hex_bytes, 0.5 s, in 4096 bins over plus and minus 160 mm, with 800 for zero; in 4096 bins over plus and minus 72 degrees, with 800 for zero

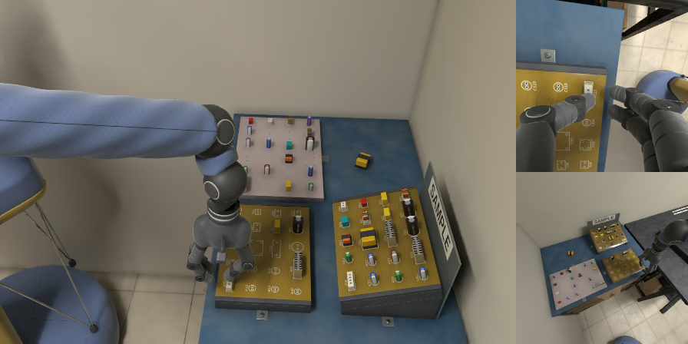R -77 873 655, -8 100 0, -100 -8 3, 17, tips 0 -21 177, 15 19 178, -15 19 178. Base. Camera 928, 0 67 74, 100 0 0

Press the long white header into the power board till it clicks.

80976E8CE800800800E2E800800800800800800800800800800800800
